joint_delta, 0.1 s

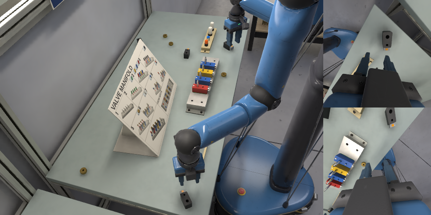R joints 8 -26 136 0 -109 36, 264 -241 140, 0 0 -100, -69 -72 0, 38. L joints 53 -2 102 0 -100 64, 286 490 66, 0 -1 -100, 89 45 0, 43. Torso joints 831. Base. Camera 147 945 953, 28 -62 -73, -94 -33 -9

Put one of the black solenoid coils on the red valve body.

L544548432495525552500 B500500500
